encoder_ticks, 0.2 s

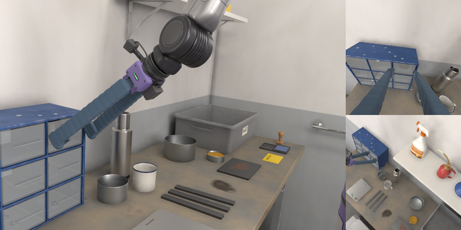R joints -33 29 126 54 -31 153, 798 291 254, 76 -1 -65, 0 -100 1, 93. Torso joints 299. Camera 175 883 513, 47 -85 -22, -86 -50 8
1675,2382,3479,2659,1692,3790,93,299

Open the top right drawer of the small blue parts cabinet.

1680,2389,3472,2647,1692,3797,93,299
